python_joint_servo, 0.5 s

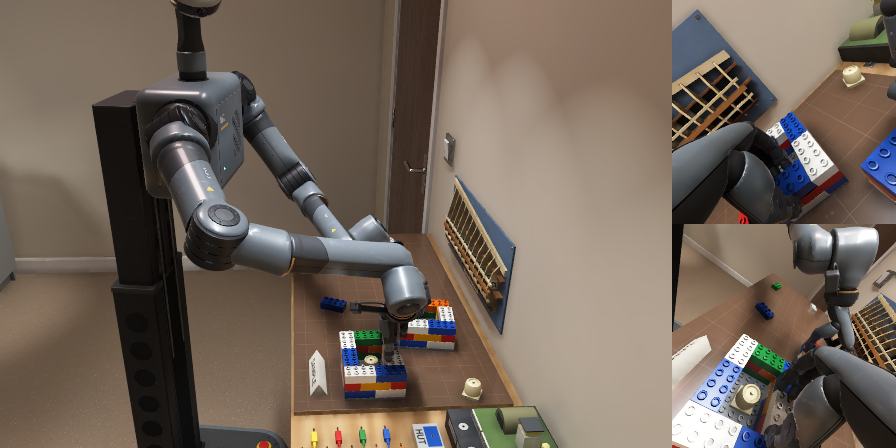R joints 35 64 -51 89 108 -62 -76, 516 -271 105, 0 -1 -100, -1 100 -1, 42, tips 17 17 124, 26 76 125, 6 76 125, -13 40 66. L joints 35 5 -61 73 -1 -70 71, 566 -85 80, -1 1 -100, -100 1 1, 28, tips 16 -23 124, 25 -68 125, 6 -68 125, -13 -42 58. Torso joints 835. Base. Camera 477 -1283 825, -7 91 -40, 100 8 2
right.servo_j([0.614, 1.122, -0.891, 1.557, 1.884, -1.076, -1.328])
right.gripper.move(0.042)
right.move_thumb(0.017, 0.017, 0.124)
right.move_index(0.026, 0.076, 0.125)
right.move_middle(0.006, 0.076, 0.125)
right.move_ring(-0.013, 0.040, 0.066)
left.servo_j([0.615, 0.095, -1.072, 1.277, -0.021, -1.230, 1.236])
left.gripper.move(0.028)
left.move_thumb(0.016, -0.023, 0.124)
left.move_index(0.025, -0.068, 0.125)
left.move_middle(0.006, -0.068, 0.125)
left.move_ring(-0.013, -0.042, 0.058)
torso.move(0.835)
base.move(0.000, 0.000, 0.000)

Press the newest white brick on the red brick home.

right.servo_j([0.614, 1.123, -0.891, 1.558, 1.884, -1.075, -1.328])
right.move_index(0.027, 0.076, 0.125)
left.servo_j([0.615, 0.103, -1.057, 1.321, -0.017, -1.266, 1.220])
left.gripper.move(0.040)
left.move_thumb(0.016, -0.017, 0.124)
left.move_index(0.027, -0.076, 0.125)
left.move_middle(0.006, -0.076, 0.125)
left.move_ring(-0.014, -0.041, 0.059)
